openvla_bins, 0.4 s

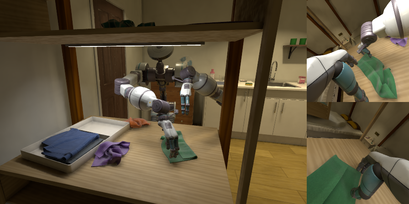R 97 271 964, 1 97 25, 26 24 -94, 66, tips 21 15 153, 30 101 154, 6 101 154. L 203 44 1142, 0 96 27, 12 -26 96, 118, tips 21 11 153, 30 -127 154, 6 -128 154. Base. Camera 1383, 0 -96 -27

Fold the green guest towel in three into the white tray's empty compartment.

127 137 131 128 130 128 142 128 128 128 128 128 128 128 128 128 128 128 128 128 128 128 252 128 128 128 128 128 128 128 128 128 128 128 128
